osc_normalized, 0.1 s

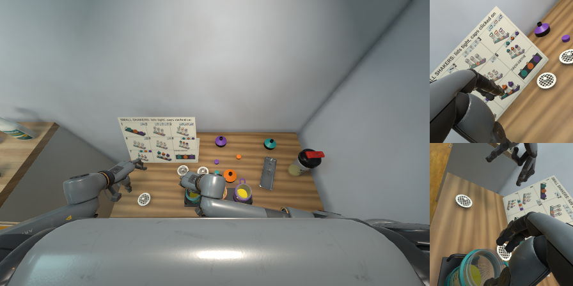R 288 104 990, 1 1 -100, 50 87 1, 55, tips 17 11 124, 27 82 125, 6 82 125, -13 40 66. L 327 352 1024, 0 1 -100, -96 27 1, 94, tips 17 10 123, 28 -99 126, 6 -103 124, -13 -40 67. Base. Head 0 58. Camera 119 0 1649, 53 0 -85, 0 -100 0

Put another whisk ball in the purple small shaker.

[0.000, 0.001, 0.003, 0.000, 0.000, 0.000, -0.15, 0.000, 0.000, 0.000, 0.000, 0.000, 0.000, 0.000, 0.000, 0.000, 0.000, 0.000, 0.000, 0.000, 0.000, 0.000, 0.000, 0.000, 0.000, -0.97, 0.000, 0.000, 0.000, 0.000, 0.000, 0.000, 0.000, 0.000, 0.000, 0.000, 0.000, 0.000, 0.000, 0.000, 0.000, 0.000, 0.000]
